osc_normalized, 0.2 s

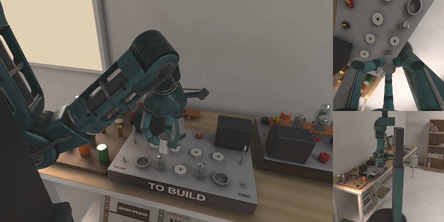R 136 -290 170, 0 -1 -100, -88 48 0, 23, tips 0 -19 151, 17 10 152, -18 10 151. Base. Camera -251 -203 497, 83 -19 -52, -21 -98 2

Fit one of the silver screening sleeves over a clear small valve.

[-0.092, -0.179, 0.045, 0.000, 0.000, 0.000, 0.89, 0.000, 0.000, 0.000, 0.000, 0.000, 0.000, 0.000, 0.000, 0.000, 0.000, 0.000, 0.000]
